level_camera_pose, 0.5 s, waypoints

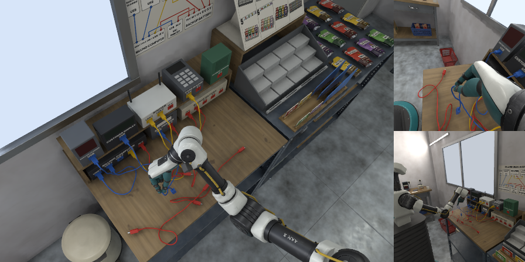R -78 973 332, 4 90 -43, -99 0 -10, 0, tips 15 39 126, 17 53 126, 6 45 63, -10 43 56, -22 42 50. Base. Camera 1967, 4 86 51, 100 -5 0
R480743333504590457401500490000t500500500i500500500m500500500r500500500l500500500 B500500500

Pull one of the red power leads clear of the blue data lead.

R479748333502592461400500495000t503525490i504477490
